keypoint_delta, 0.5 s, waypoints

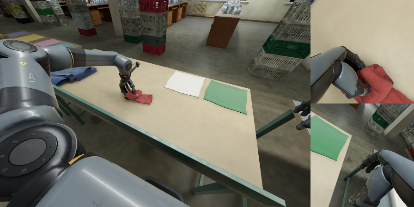R 528 314 210, 0 100 0, 69 0 73, 70, tips 17 4 123, 27 90 125, 6 90 124, -16 90 121. L -162 488 545, 38 89 -24, 75 -45 -49, 31, tips 17 -21 124, 26 -69 125, 6 -70 125, -15 -70 121. Base. Head 24 48. Camera 1314, 0 74 67, 100 0 0

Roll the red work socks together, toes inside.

R500500500497500497503500504t500500500i500501500m500500500r500500500 L495509502506490498536481479t500490500i500509500m500510500r500510500 B500500500 E500500
